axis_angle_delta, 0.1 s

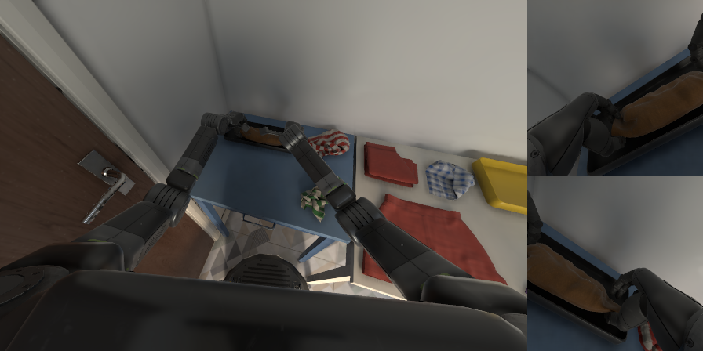R 648 -45 803, 27 4 -96, 95 -17 26, 30, tips 14 25 125, 24 69 125, 6 69 125, -10 40 66, -22 39 60. L 686 160 802, 24 -12 -96, -95 17 -26, 29, tips 15 -25 124, 24 -69 126, 6 -69 125, -10 -40 66, -21 -39 59. Base. Head 5 55. Camera 84 7 1372, 54 5 -84, 9 -100 0

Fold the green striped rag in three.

right position: 0.0 -0.2 0.2; gripper: 3.0; thumb: 0.0 0.0 0.0; index: 0.0 0.0 0.0; middle: 0.0 0.0 0.0; little: 0.0 0.0 0.0
left position: 0.1 0.1 0.3; gripper: 3.0; thumb: 0.0 0.0 0.0; index: 0.0 0.0 0.0; middle: 0.0 0.0 0.0; ring: 0.0 0.0 0.0; little: 0.0 0.0 0.0
base: 0.0 0.0 0.0
